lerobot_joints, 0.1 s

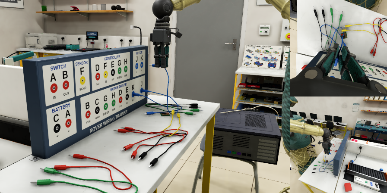R joints 138 39 41 111 -59 -67 51, 681 -206 1075, -1 0 -100, 1 100 0, 11. Torso joints 635. Camera 224 888 1233, 43 -87 -25, -90 -44 1
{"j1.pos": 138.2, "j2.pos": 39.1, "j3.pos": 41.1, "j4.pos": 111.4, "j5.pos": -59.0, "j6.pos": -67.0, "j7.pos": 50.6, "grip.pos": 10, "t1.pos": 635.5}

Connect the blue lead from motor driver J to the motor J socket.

{"j1.pos": 136.3, "j2.pos": 37.5, "j3.pos": 41.9, "j4.pos": 108.2, "j5.pos": -58.6, "j6.pos": -66.8, "j7.pos": 49.1, "grip.pos": 0, "t1.pos": 636.3}
